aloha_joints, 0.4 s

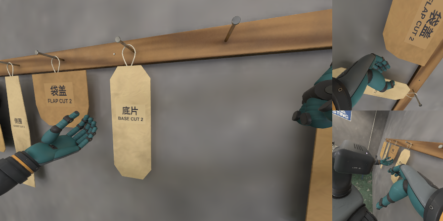R joints 18 112 89 96 144 -104 54, 90 -186 1414, 28 50 -82, 83 30 46, 96, tips 15 -12 123, 21 106 124, 4 106 125, -13 107 122, -28 104 102. L joints 106 41 -96 88 -103 -19 -7, 561 15 1383, 4 -65 76, -83 41 39, 40, tips 15 -19 124, 22 -75 125, 4 -74 126, -12 -75 122, -28 -77 110. Torso joints 742. Camera 133 -47 1446, 86 -49 -12, -49 -87 0
[1.850, 0.715, -1.669, 1.536, -1.795, -0.327, -0.131, 0.42, 0.015, -0.019, 0.124, 0.022, -0.075, 0.125, 0.004, -0.074, 0.126, -0.012, -0.075, 0.122, -0.028, -0.077, 0.110, 0.320, 1.959, 1.551, 1.671, 2.512, -1.808, 0.937, 1.00, 0.015, -0.012, 0.123, 0.021, 0.106, 0.124, 0.004, 0.106, 0.125, -0.013, 0.107, 0.122, -0.028, 0.104, 0.102, 0.742]

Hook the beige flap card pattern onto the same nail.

[1.725, 0.666, -1.763, 1.439, -1.736, -0.494, 0.201, 0.42, 0.015, -0.020, 0.124, 0.022, -0.075, 0.125, 0.004, -0.074, 0.126, -0.012, -0.075, 0.122, -0.028, -0.077, 0.110, 0.322, 1.959, 1.552, 1.671, 2.513, -1.809, 0.939, 1.00, 0.015, -0.012, 0.123, 0.021, 0.106, 0.124, 0.004, 0.106, 0.125, -0.013, 0.107, 0.122, -0.028, 0.104, 0.102, 0.743]
